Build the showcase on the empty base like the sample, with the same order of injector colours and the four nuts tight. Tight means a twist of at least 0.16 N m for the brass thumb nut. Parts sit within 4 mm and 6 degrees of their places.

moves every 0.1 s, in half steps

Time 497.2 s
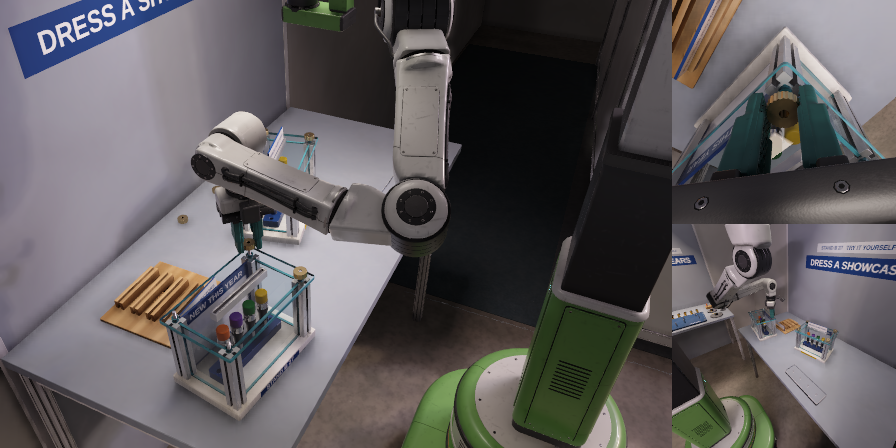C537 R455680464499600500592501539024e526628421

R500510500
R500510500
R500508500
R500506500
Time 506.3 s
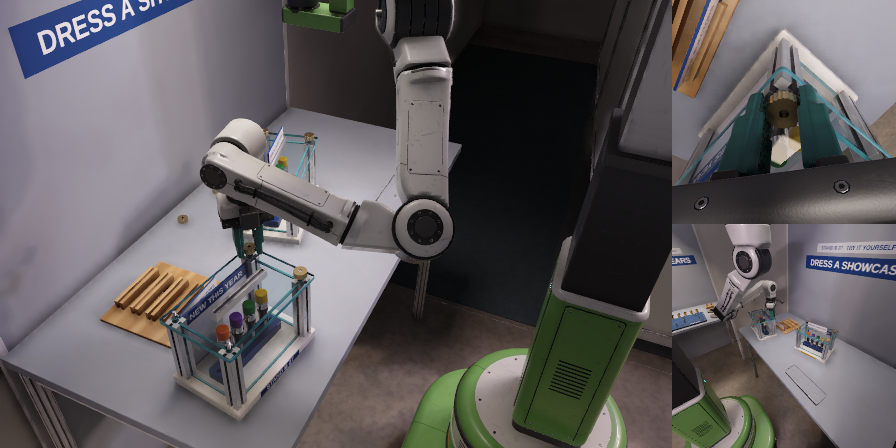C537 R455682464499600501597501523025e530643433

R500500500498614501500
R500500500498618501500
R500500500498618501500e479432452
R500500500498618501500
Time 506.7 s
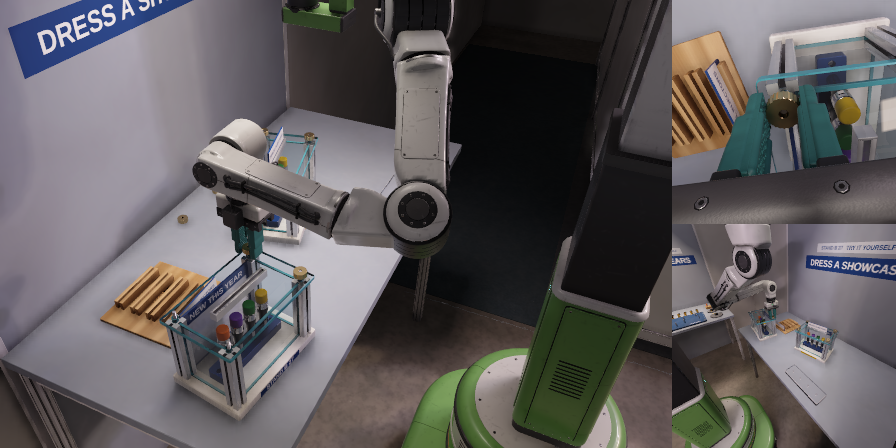C537 R455683464499600500581501441025e526630422

R500500500498618501500
R502500499498612501500
R502500499498584501500
R502500499498554501500
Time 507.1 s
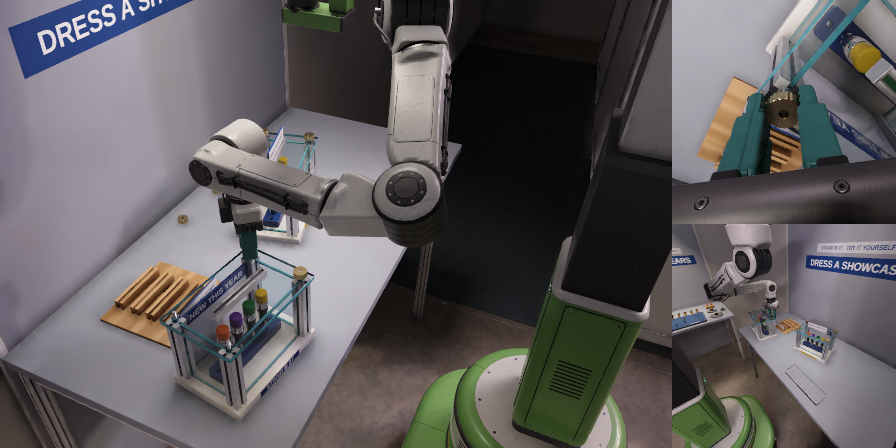C537 R455683465499600500524501403025e522619416

R502500499500540500500
R502500499499538498500
R502500499497540499500
R502500499498546501500e488470488
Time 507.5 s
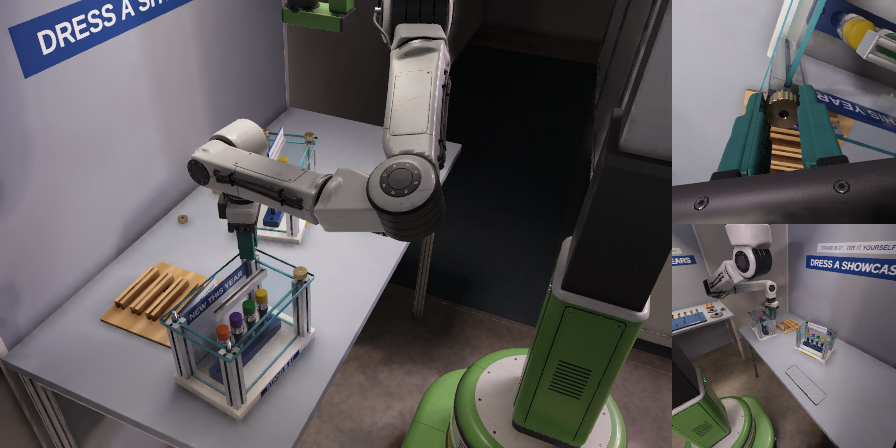C537 R455683465499600500494500400024e520614414

R502500499498574501500
R502500499497602499500
R502500499497614499500
R501500497498616501500
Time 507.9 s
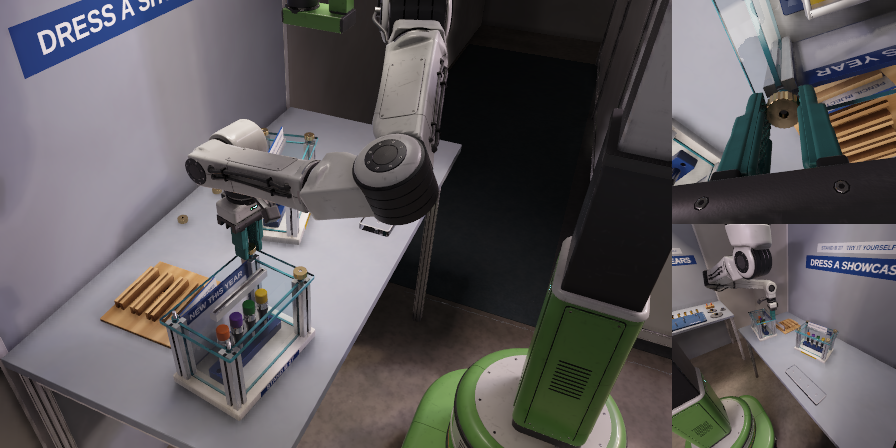C537 R455683465499600501429500430024e516605411

R501500497498618501500
R501500497496618502500
R501500497496618502500
R501500497498618501500
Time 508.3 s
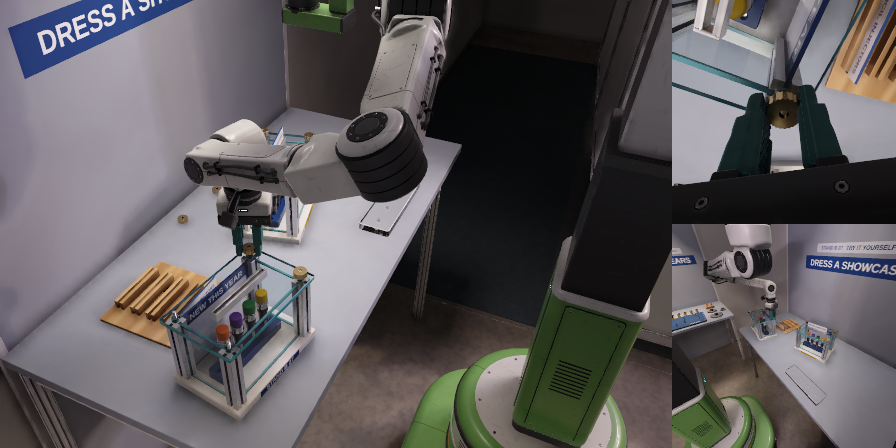C537 R455683465499600501400499509024e511595410

R501498497498618501500
R499498498496618502500e468452502
R499498498496618502500
R499498498498618501500
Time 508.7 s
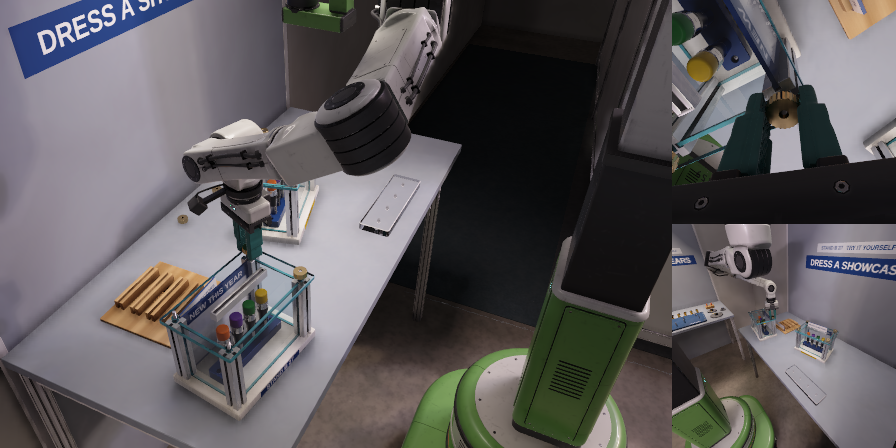C537 R455683465500600500442500582024e504585410

R499498498498618501500
R499498498498612501500
R499498498500584500500
R499498498500556500500
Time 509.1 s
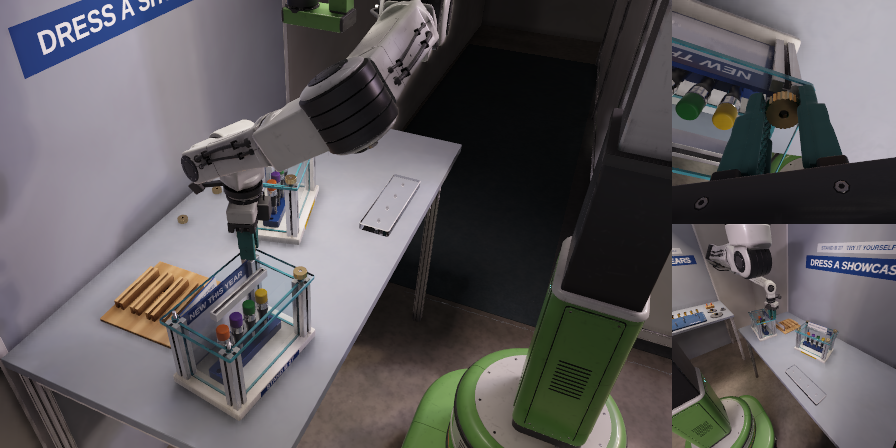C537 R455683465500600500509500600024e500579411

R499498498498542501500
R497498499499538503500
R497498499501538502500
R497498499500536500500
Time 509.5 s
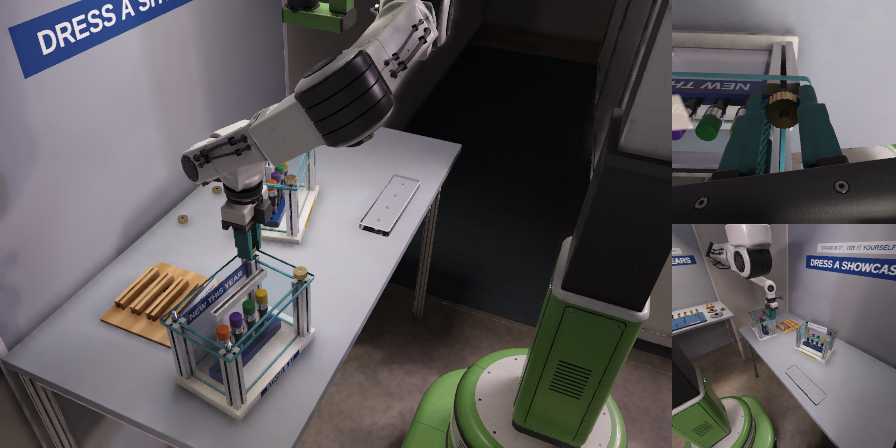C537 R455683464500600501537500593024e498576412

R499498498498522501500
hold
hold
R500498500500498500510
R499498498500498500507
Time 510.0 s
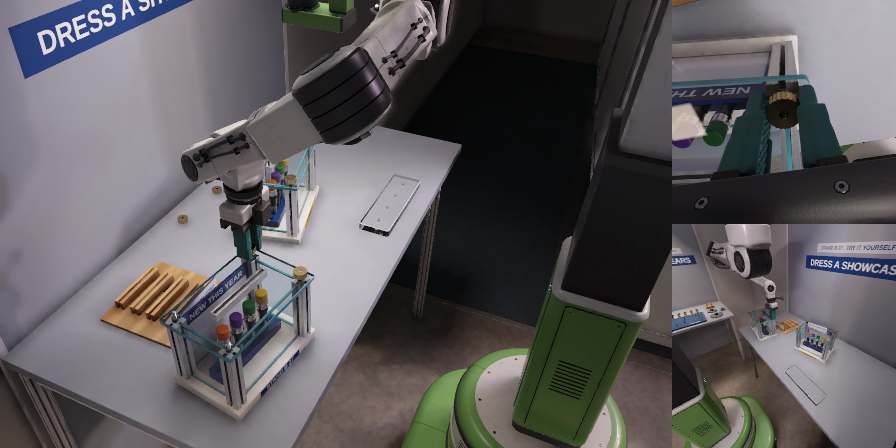C537 R455683464500600501543500590024e498576412

hold
hold
R501500502500488500500
R501500502500446500500e504512498
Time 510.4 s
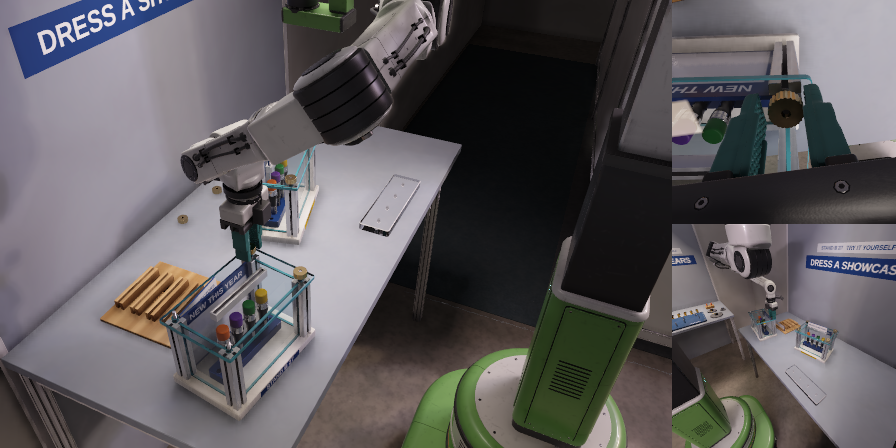C537 R455683464500600500535500594031e498576412

R501500502500402500500
R498500501500382500500
R500500500502378499500
R500498500502378499500
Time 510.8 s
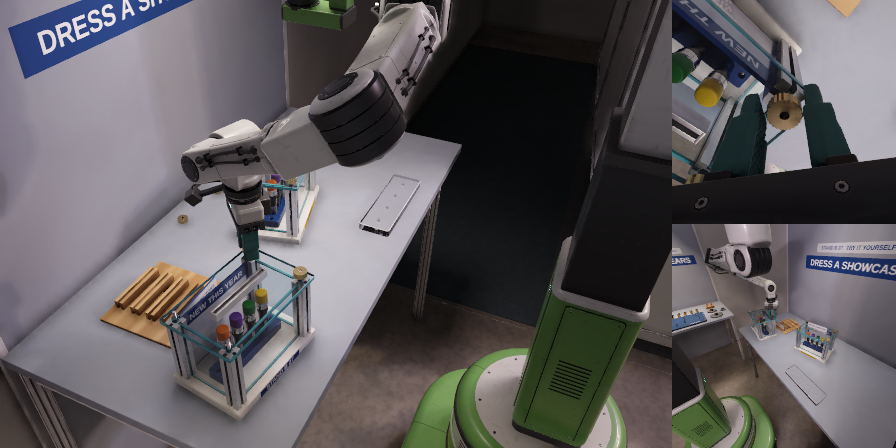C537 R455683464500600501452499588031e502582411

R502500499500378500500e524534495
R500500500500378500500
R501500502500378500500
R500500500500378500500
